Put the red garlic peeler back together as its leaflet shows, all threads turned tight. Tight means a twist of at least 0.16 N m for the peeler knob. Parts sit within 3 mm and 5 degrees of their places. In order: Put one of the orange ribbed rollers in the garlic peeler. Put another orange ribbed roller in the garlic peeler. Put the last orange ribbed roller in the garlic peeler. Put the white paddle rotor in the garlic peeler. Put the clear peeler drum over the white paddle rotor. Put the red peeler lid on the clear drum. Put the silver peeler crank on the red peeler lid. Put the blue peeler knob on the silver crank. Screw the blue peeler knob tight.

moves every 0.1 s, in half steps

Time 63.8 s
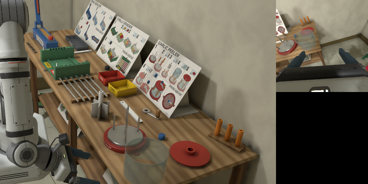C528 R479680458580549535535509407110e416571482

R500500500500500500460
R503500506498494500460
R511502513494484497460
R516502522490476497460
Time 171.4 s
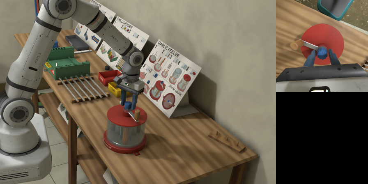C528 R504686571500600500411500546043e438573536

R498498500502392500500
R500500500502392500500
R500500500500394500500
R500500500500392500500
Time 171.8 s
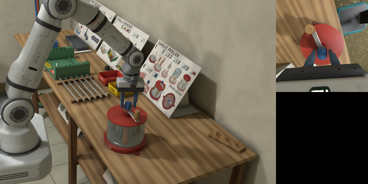C528 R504686571500600500404500471043e438572536

R500500500500392500500
R500500498500392500500
R500500500500392500500
R500500500502392500500
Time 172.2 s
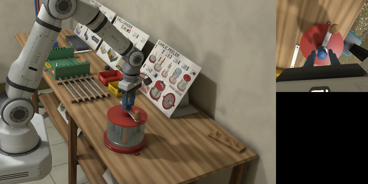C528 R504686571500600500453500412043e438573536

R500500500502392500500
R500500500500392500500
R500498500500400500500
R500498500500436500500
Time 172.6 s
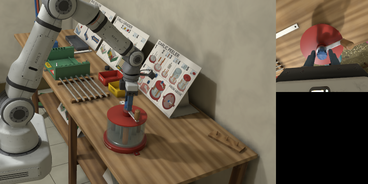C528 R504686571500600500524500403043e439573536

hold
R500500500500496500500
R500500500500500500460
R500500500502500500460
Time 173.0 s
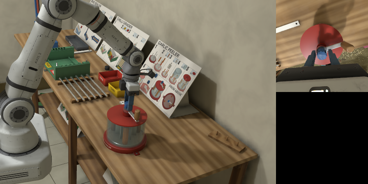C528 R504686571500600500529500404036e439573536

R498500500502500500460
hold
hold
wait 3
R500500500498544500500
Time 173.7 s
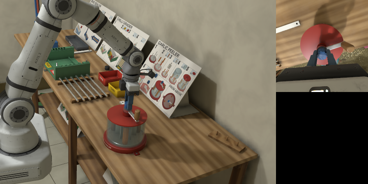C528 R504686571500600500529500404029e438573536

R500500500498588500500
R500500500500608500500
R500500500498608500500
R500500500498608500500
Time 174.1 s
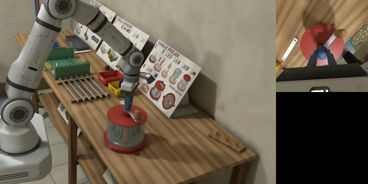C528 R504686571500600500461500408029e438573536

R500500500498608500500
R500500500498608500500
R500500500498608500500
R500500502498608500500
